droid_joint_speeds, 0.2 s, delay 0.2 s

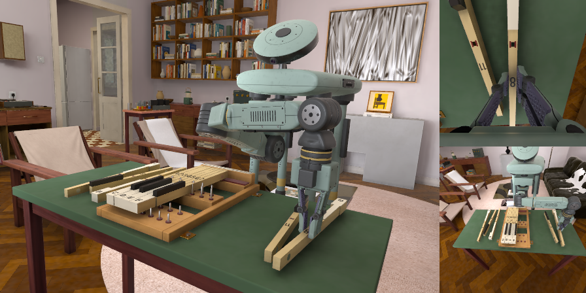R joints 0 109 -85 84 -71 96 -99, 624 386 938, 0 0 -100, -8 100 0, 14. Torso joints 591. Base. Camera 1246 670 1229, -73 -66 -18, -67 74 4

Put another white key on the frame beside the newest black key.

[0.20, 0.20, 0.21, 0.00, 0.19, 0.20, 0.14, 1.00, 0.000, 0.000, 0.000, 0.00]
